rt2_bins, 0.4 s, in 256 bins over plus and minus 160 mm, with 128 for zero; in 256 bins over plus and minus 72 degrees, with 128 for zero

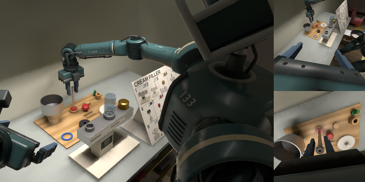R 567 -458 128, -1 -2 -100, -60 -80 2, 30. L 458 120 374, 1 -83 -56, -96 15 -24, 110. Base. Camera 209 496 761, 4 -85 -52, -99 -11 10

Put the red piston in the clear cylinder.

0 128 128 126 128 128 128 254 128 128 128 128 128 128 0 128 128 128
